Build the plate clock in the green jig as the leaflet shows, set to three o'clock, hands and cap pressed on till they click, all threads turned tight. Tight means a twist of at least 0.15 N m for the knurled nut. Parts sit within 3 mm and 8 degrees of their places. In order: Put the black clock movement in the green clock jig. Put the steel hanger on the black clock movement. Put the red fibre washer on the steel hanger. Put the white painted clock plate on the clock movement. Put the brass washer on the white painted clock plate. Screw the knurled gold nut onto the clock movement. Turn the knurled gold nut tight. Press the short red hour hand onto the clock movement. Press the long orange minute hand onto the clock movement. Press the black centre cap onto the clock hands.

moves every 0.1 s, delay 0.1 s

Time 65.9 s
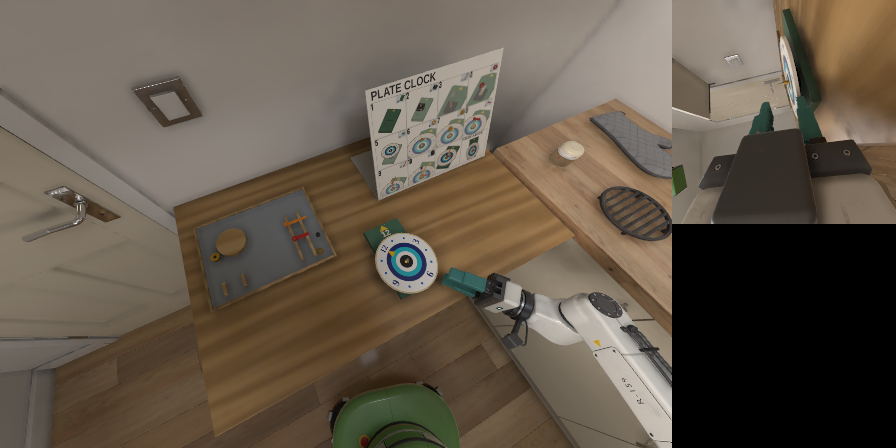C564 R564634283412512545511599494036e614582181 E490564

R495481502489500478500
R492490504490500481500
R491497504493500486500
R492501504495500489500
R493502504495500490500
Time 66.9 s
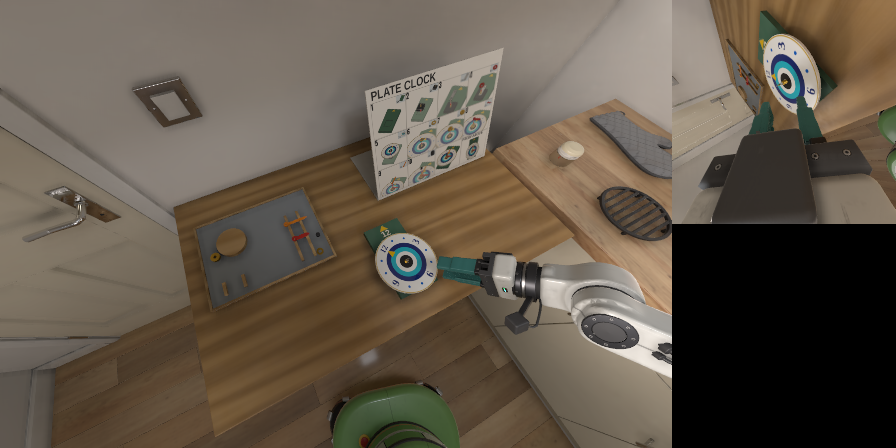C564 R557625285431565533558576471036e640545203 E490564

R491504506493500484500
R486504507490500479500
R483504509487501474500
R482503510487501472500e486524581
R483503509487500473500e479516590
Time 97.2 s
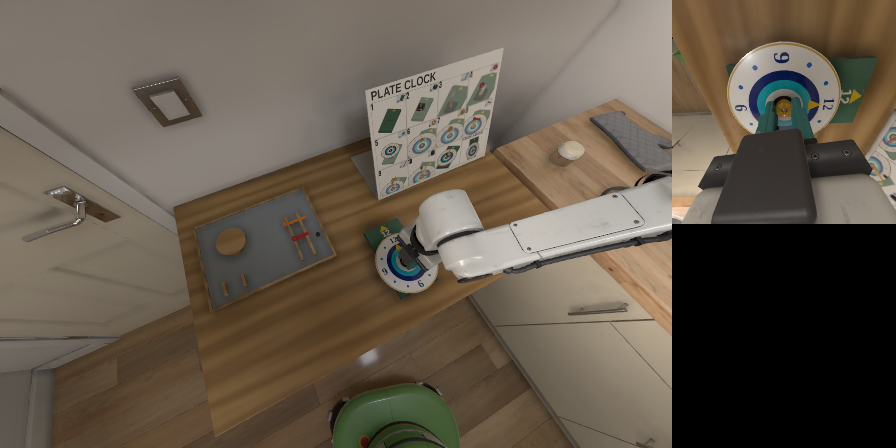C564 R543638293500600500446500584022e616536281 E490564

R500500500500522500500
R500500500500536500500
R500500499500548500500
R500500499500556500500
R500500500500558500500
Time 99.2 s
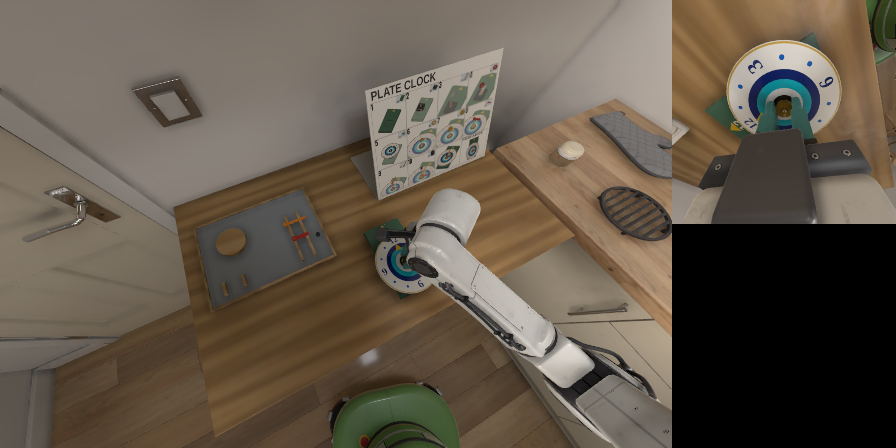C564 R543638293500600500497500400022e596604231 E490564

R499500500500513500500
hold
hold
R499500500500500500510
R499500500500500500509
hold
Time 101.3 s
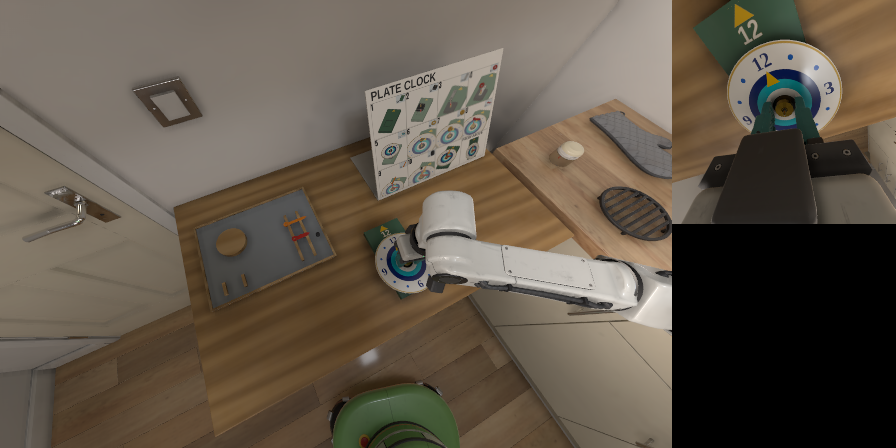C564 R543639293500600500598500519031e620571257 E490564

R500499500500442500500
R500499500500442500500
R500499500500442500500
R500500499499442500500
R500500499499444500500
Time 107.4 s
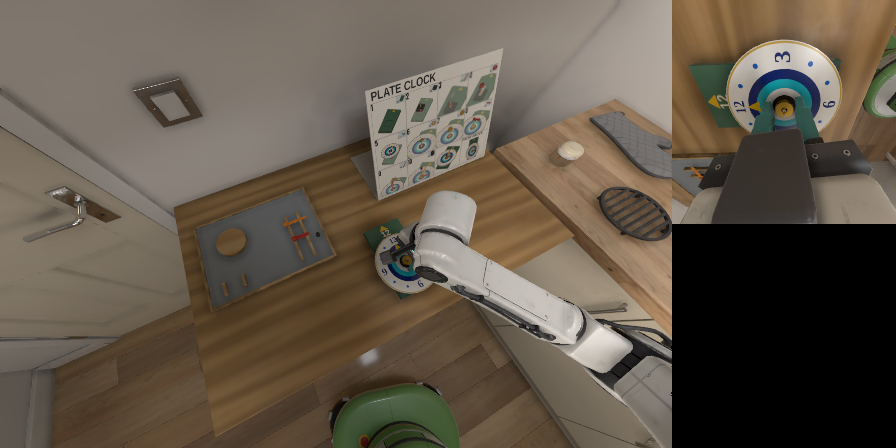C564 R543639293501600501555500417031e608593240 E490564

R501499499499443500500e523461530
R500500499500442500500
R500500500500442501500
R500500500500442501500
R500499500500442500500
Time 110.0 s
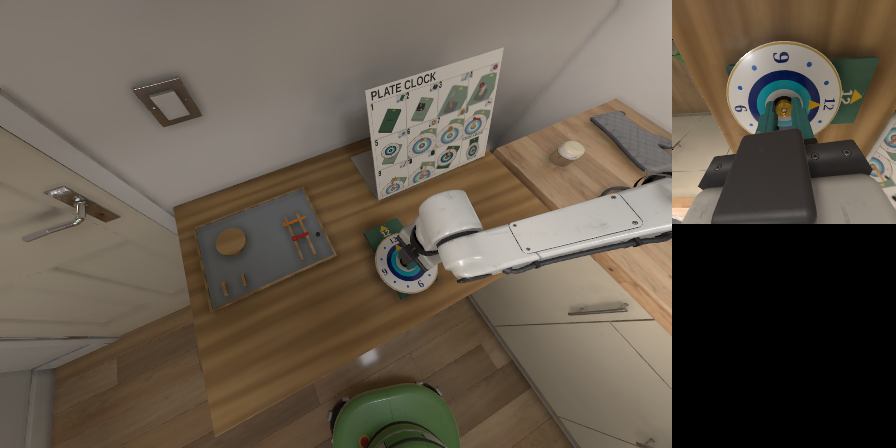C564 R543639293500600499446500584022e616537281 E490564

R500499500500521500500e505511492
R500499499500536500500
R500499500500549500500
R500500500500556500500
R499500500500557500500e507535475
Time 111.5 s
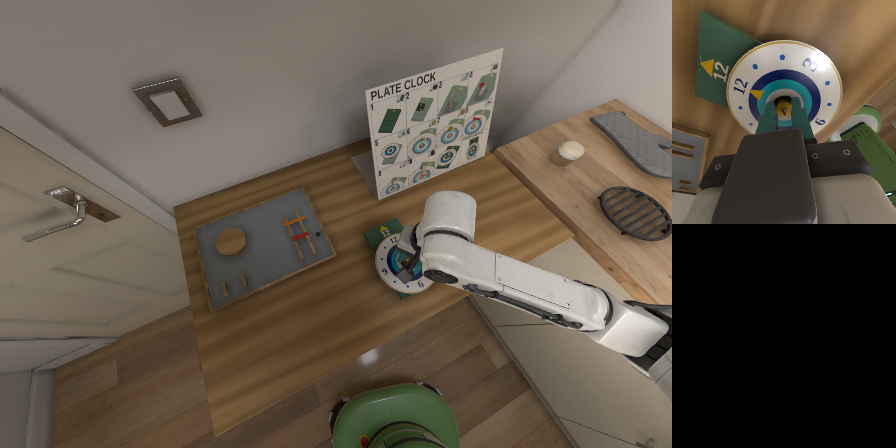C564 R543639293500600500583500445022e614586245 E490564

R499500500500558500500
R499500500500558500500
R499500499500553500500
R499500499500544500500e472520483
R499500500500529500500
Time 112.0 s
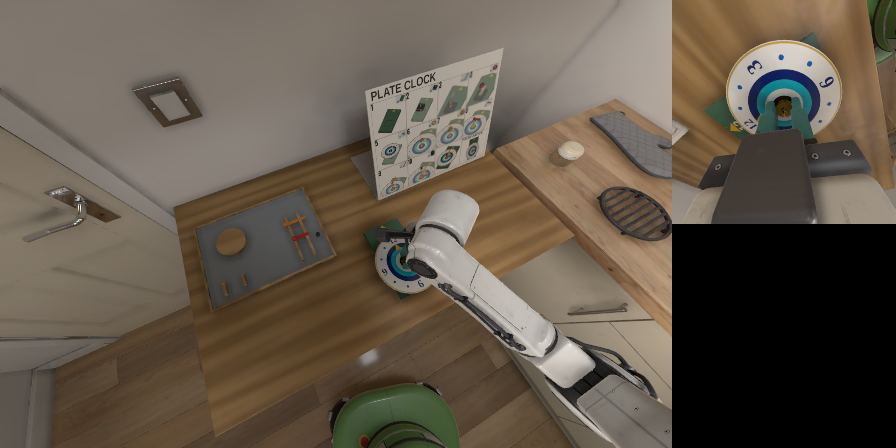C564 R543639293500600500497500400022e597604231 E490564

R500500500500513500500
hold
hold
R500500500500500500510
R500500500500500500509
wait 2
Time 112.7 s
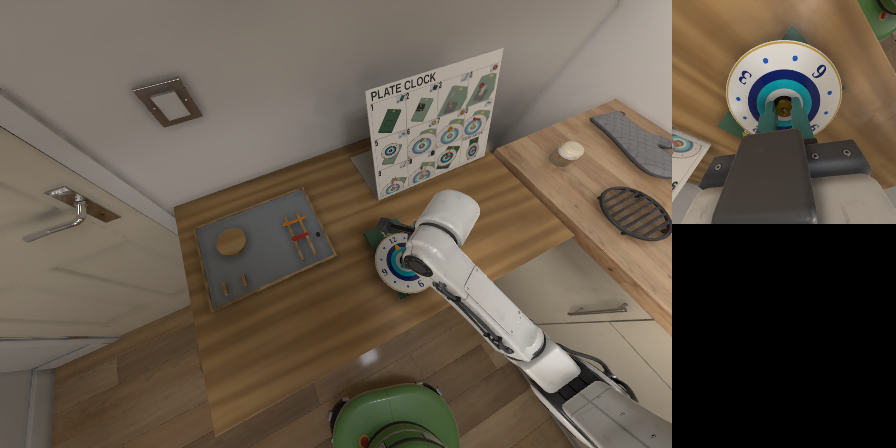C564 R543639293500600500478500402022e592607229 E490564

hold
hold
R500499499500498500500
R500499499500486500500
R499500500500471500500
R500500500500457500500
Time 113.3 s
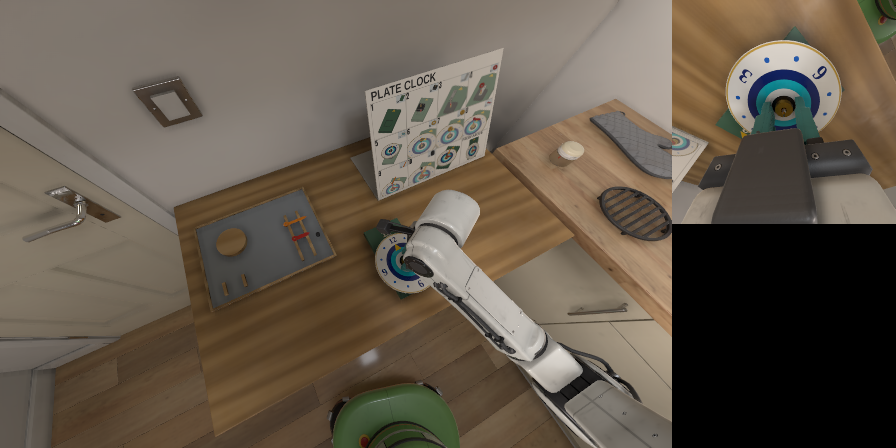C564 R543639293500600500486500401031e594606229 E490564

R500500500500447500500
R500499500500443500500
R500499500500442501500e533464529
R500499500499442501500
R500500500499442500500
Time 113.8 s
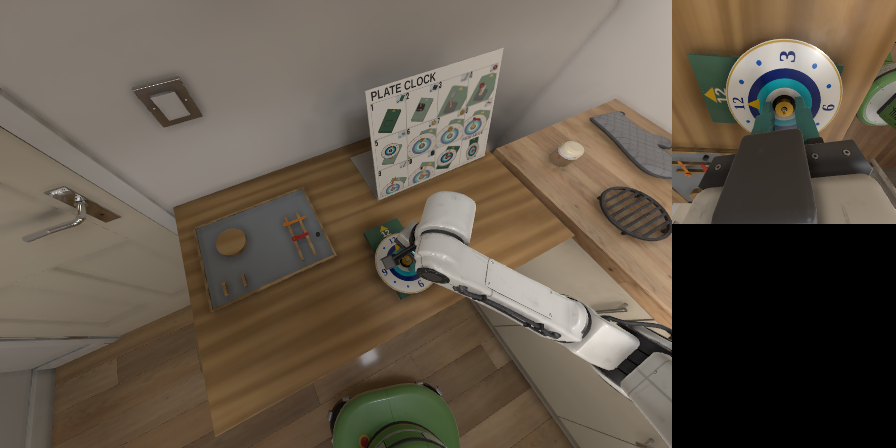C564 R543639293500600501572500430031e610591241 E490564

R500500500500442500500
R500499500500442501500e517460528
R500499500500442501500
R500500499500442500500
R500499500500443500500
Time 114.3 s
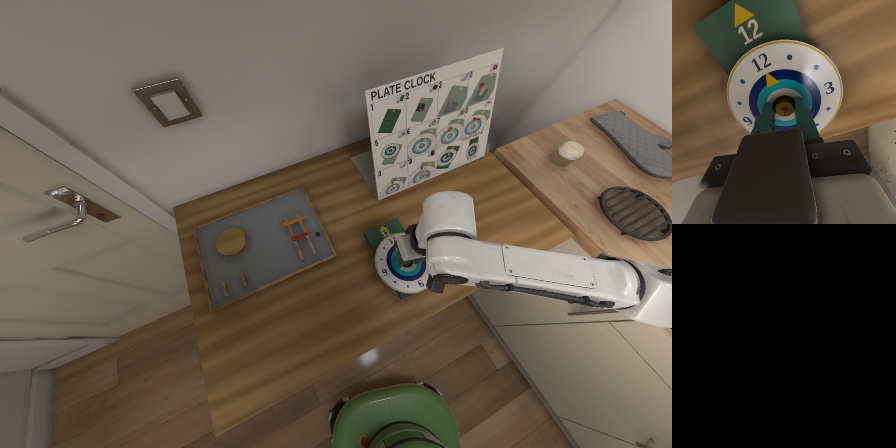C564 R543639293500600500596500529031e620571257 E490564

R500499500500443500500
R500499500500442500500e499459529
R500499500500442500500
R500499500499442500500
R500500499499443500500
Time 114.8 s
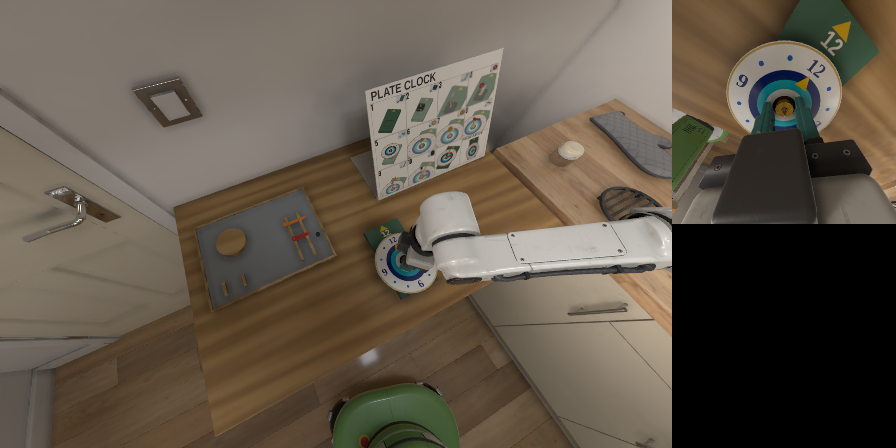C564 R543639293500600500531500595031e621550272 E490564

R500500500500451500500
R500499500500463500500
R500499500500479501500
hold
R501500500500499500500
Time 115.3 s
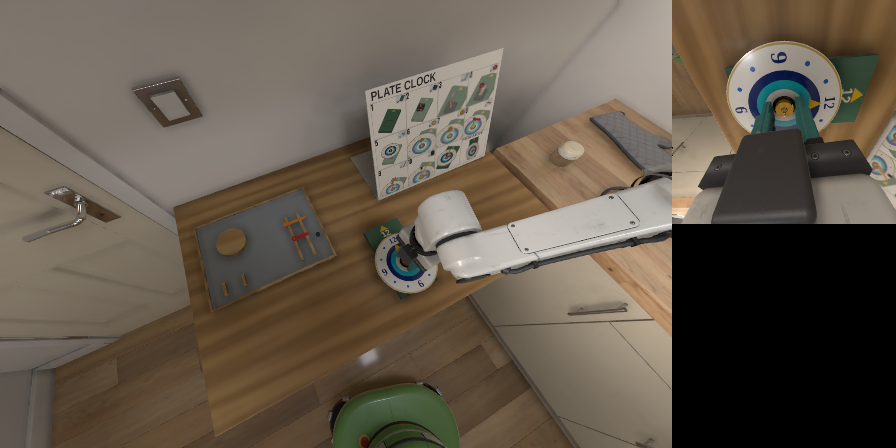C564 R543639293500600500449500586031e616537282 E490564

hold
R500500500500500500494
hold
hold
R500499500500501500494
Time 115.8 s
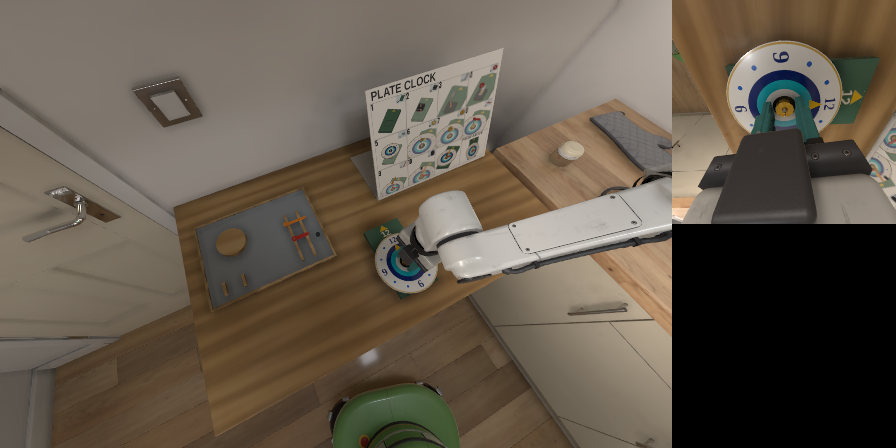C564 R543639293500600500446500584031e616537282 E490564

R500499500500501500494
R500499500500500500494
R500499500500502500500
R500500500500513500500
R500500500500527500500
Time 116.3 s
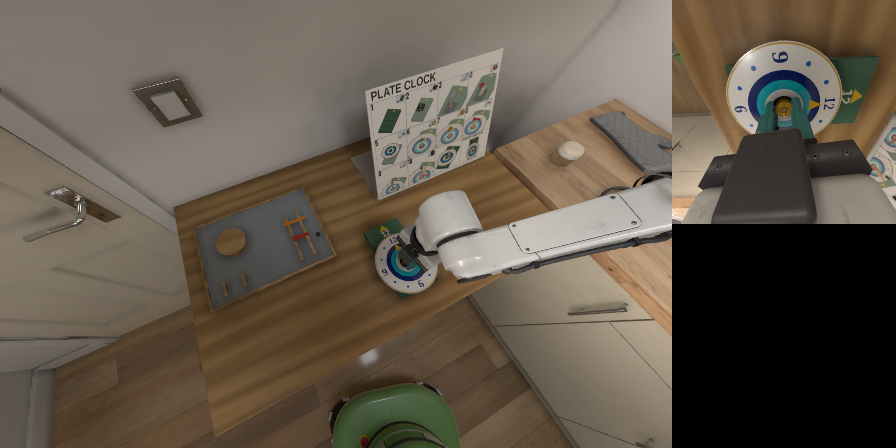C564 R543639293500600500447500585022e616537281 E490564

R500500499500540500500e509523484
R500500499500549500500
R499500500500553500500
R499500500500554500500
R499500500500554500500
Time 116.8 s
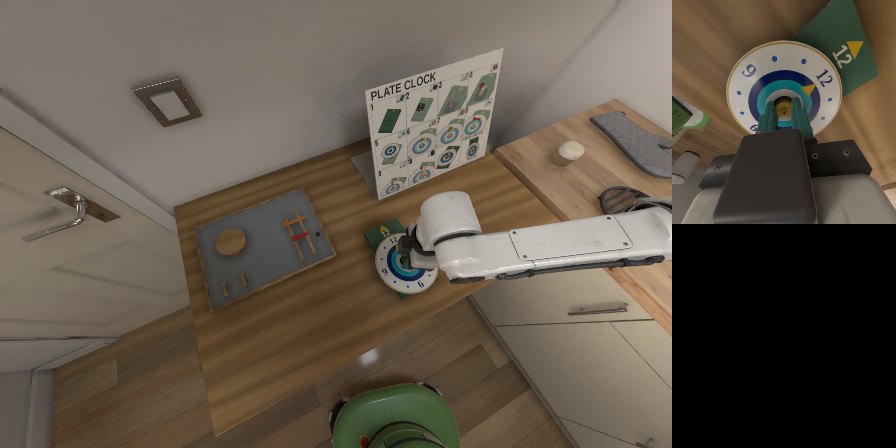C564 R543639293500600500508500600022e621550272 E490564

R500500500500554500500e501534475
R499500500500554500500
R499500500500554500500
R499500500500554501500
R500500499500555501500
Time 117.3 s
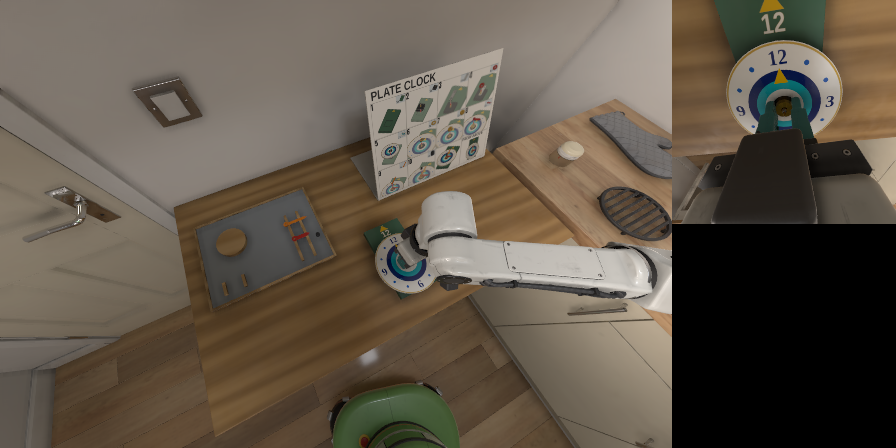C564 R543639293500600500592500538022e620569258 E490564

R500500499500555500500e487535474
R499500500500554500500
R499500500500554500500
R499500500500554500500e482526479
R499500500500554501500e488516486
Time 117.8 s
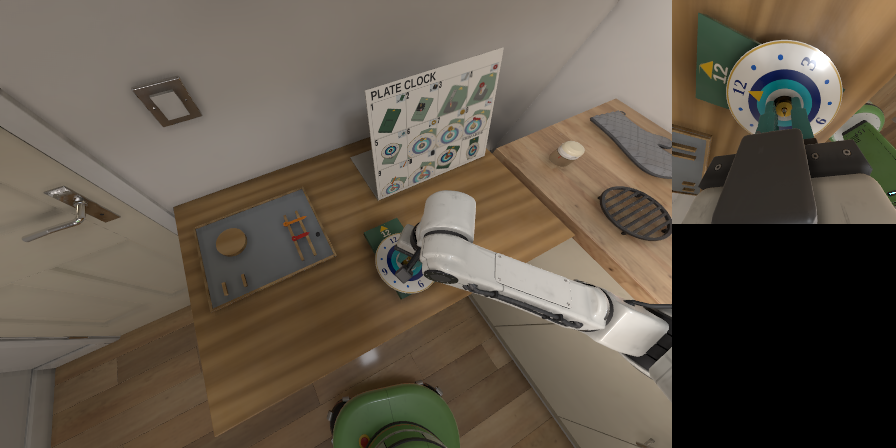C564 R543639293500600500582500443022e613588244 E490564

R499500500500553501500e492510491
R499500500500547500500
R500500500501537500500e486516487
R500500500501521500500
hold
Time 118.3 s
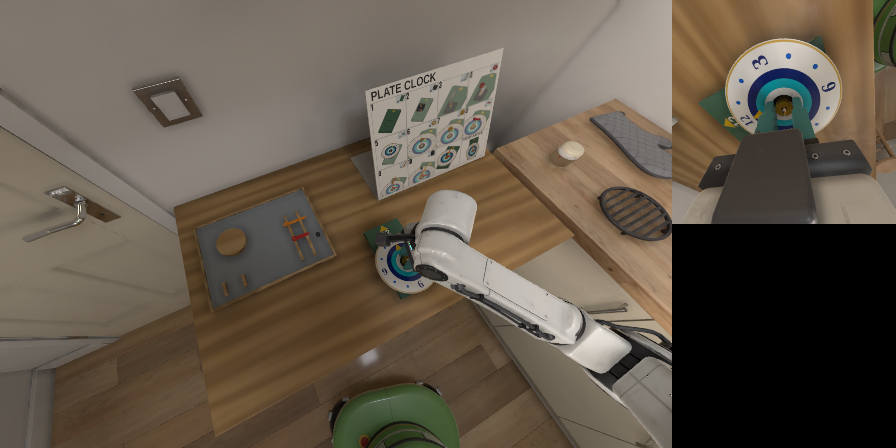C564 R543639293500600500511500401024e606596238 E490564

hold
R500500500500500500510
R500500500500500500507
hold
hold
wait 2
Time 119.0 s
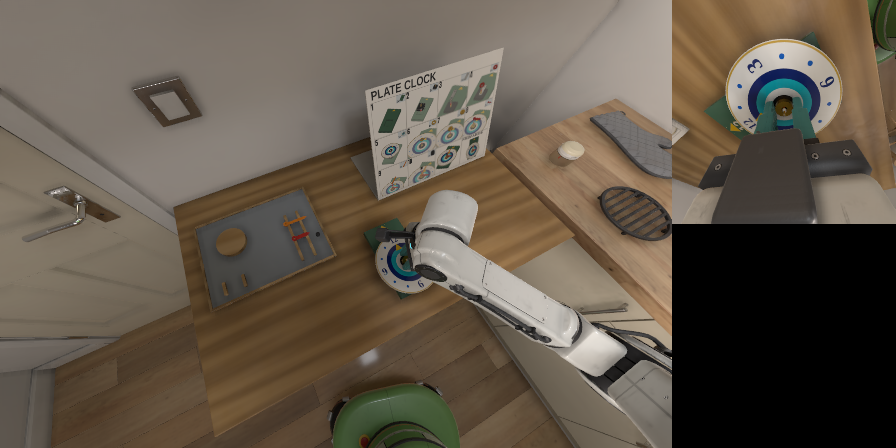C564 R543639293500600500504500400030e605596237 E490564

R500498500
R500490500
R497480500
R486475503500498500500e493498520
R472475507500496500500e490493538
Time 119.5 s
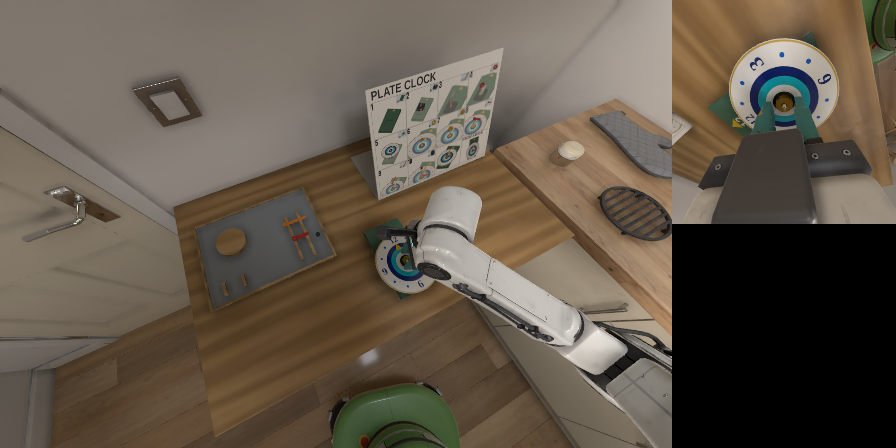C564 R543635293500600500504500400030e605597238 E490564

R459484511500494500500e480495546
R451494514500492500500e470498546
R447500515500492500500e469491549
R446500515500492500500e467488548
R446500515500492500500e462491542
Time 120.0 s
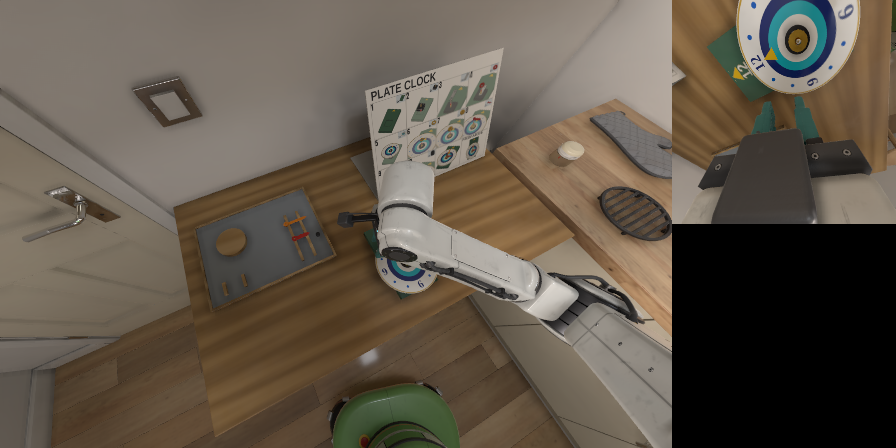C564 R524628298500600500514500401030e594594261 E490564

R445500515500492501500e458493536
R446500515500492501500e457491532
R446500515501492501500e456489530
R446500515501492500500e455486528
R448501515501492501500e456485524
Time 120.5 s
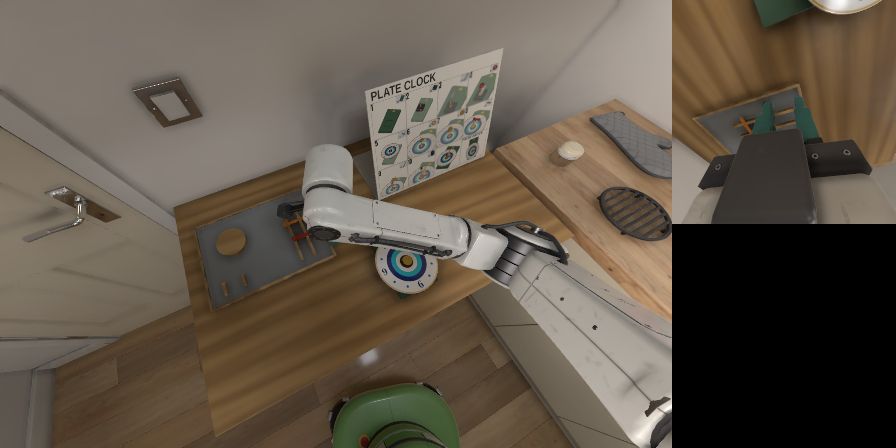C564 R493628307501600499530499405030e571589281 E490564

R456508513500493501500e463488516
R467515510500495501500e472493509
R482519506501497501500
R493519503
R499513502
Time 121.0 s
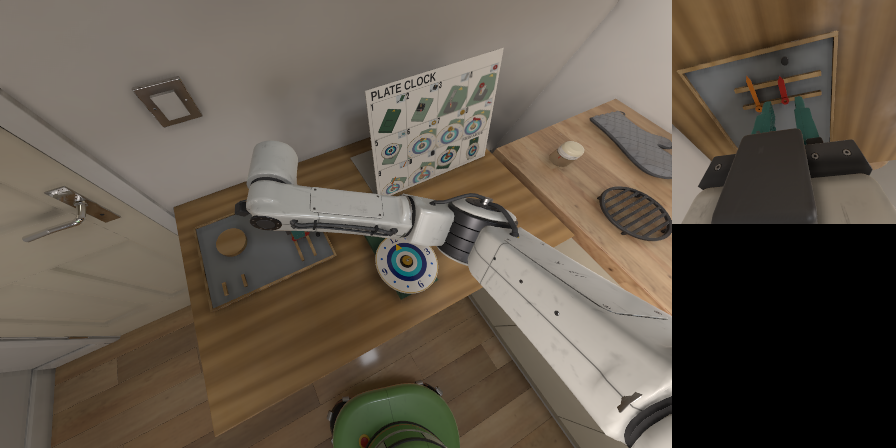C564 R472633313501600499540499408030e554583289 E490564

R501505501
R501501500500500500500
R501500500
hold
hold
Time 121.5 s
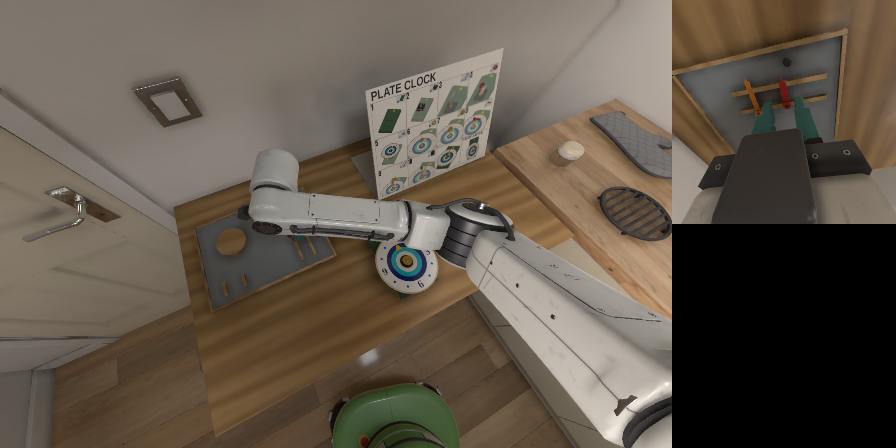C564 R472637313501600500540500408030e553585288 E490564

hold
R495504497500499500500
R491508494
R492513493500499500500
R496515496
R498513498
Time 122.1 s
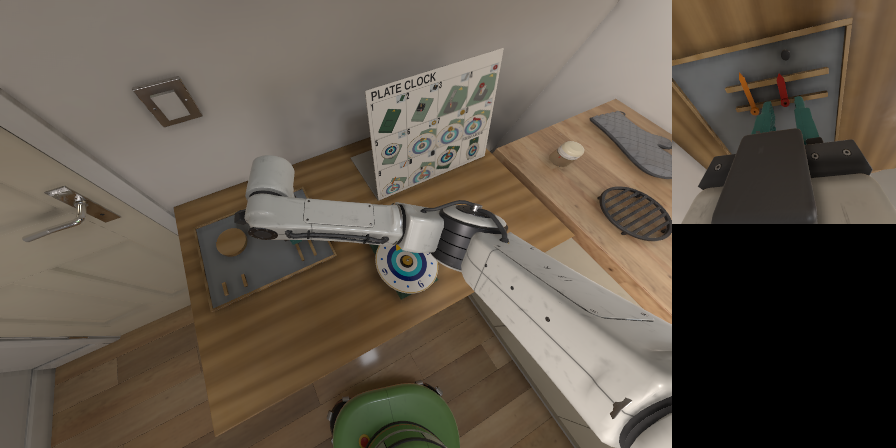C564 R470640312501600500541500409030e551586287 E490564

R499509500
hold
hold
hold
R500500500500499500469
Re501497502
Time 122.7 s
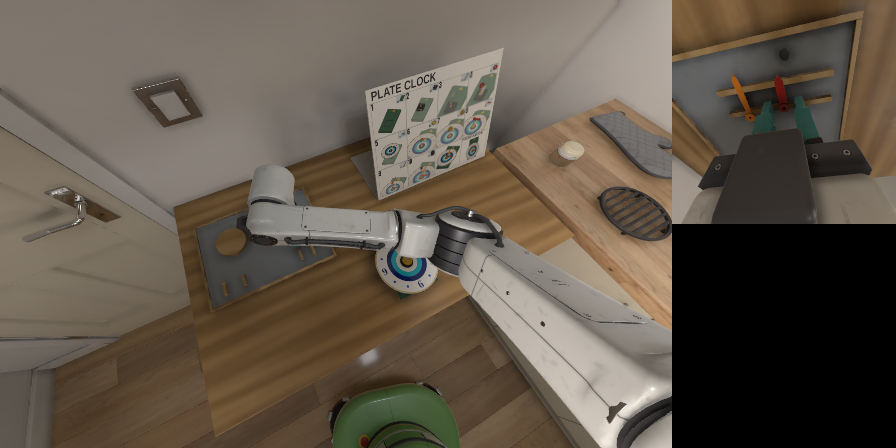C564 R469644311500600500541500409030e551587286 E490564

hold
hold
hold
hold
hold
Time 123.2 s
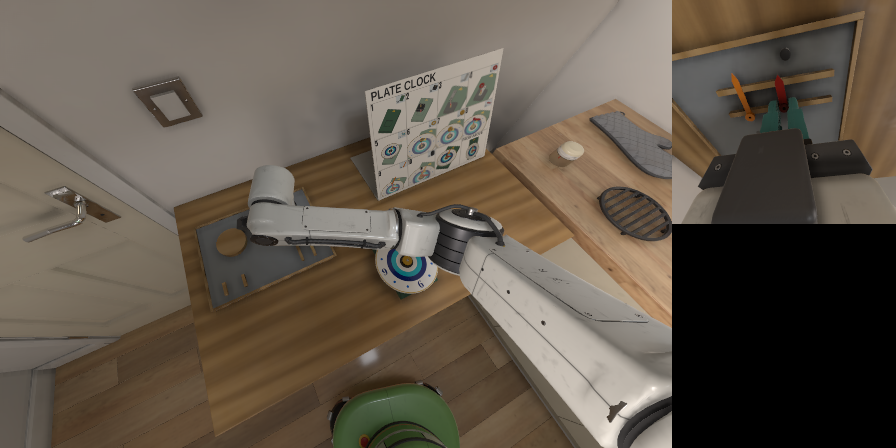C564 R469644311500600500542500409013e551587286 E490564

hold
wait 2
R500491500
R501480500
R503468499e504491508
R508462498e508490509
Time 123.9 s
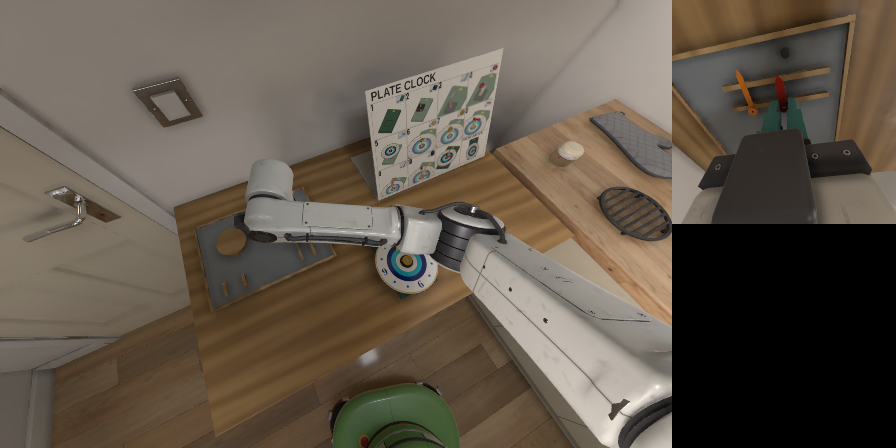C564 R469640311500600500542500409012e551586287 E490564

R523470494e521497502
R539484491e535506492
R547494488e542511485
R550498488e544510481
R551501488e544509478
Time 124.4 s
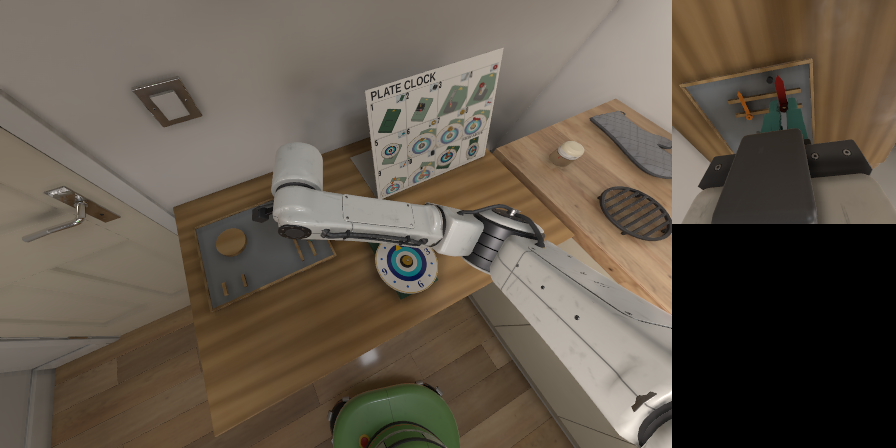C564 R486628307500600500542500409012e565586285 E490564

R550501488e545504478
R550501488e549492485
R551500488e550488484
R551500488e548491477
R550501487e545493471
